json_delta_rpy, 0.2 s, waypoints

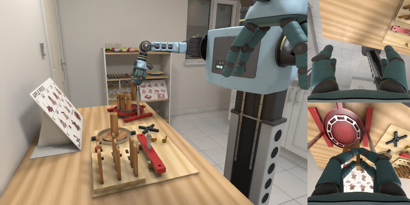R 242 -571 1002, 30 4 -95, -11 99 1, 0, tips 19 -6 131, 19 7 131, -19 10 131, -19 -13 131. L 409 291 1167, 0 0 -100, 0 -100 0, 112, tips 19 66 131, 19 -66 131, -19 -66 131, -19 66 131. Base. Camera 744 470 1212, -49 -82 -28, -86 51 0

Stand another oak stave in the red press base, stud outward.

{"right": {"position": {"x": -2.0, "y": 0.4, "z": -50.0}, "rotation": {"roll": -0.5, "pitch": -0.1, "yaw": -0.4}, "thumb": {"thumb_x": 0.0, "thumb_y": 1.8, "thumb_z": -0.8}, "index": {"index_x": 0.0, "index_y": -3.3, "index_z": -1.4}, "middle": {"middle_x": 0.0, "middle_y": -5.6, "middle_z": -2.5}, "ring": {"ring_x": 0.0, "ring_y": 5.4, "ring_z": -1.9}}, "left": {"position": {"x": -0.2, "y": 0.2, "z": -0.2}}, "base": {"forward": -0.2, "left": -0.1, "turn_left": 0.0}}
